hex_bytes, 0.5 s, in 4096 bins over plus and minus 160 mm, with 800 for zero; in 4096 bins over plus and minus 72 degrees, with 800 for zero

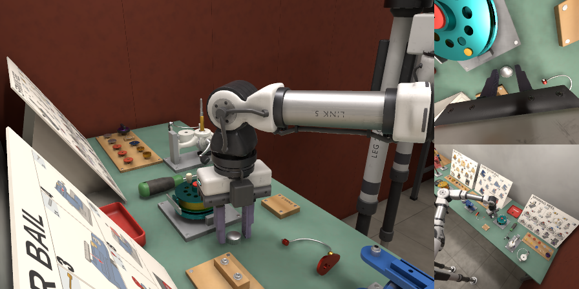R 21 360 475, -1 100 -1, 96 1 30, 35. Base. Camera 377, -1 38 92, 100 2 0

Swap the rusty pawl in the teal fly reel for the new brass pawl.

7FF801806800800800D9F800800800
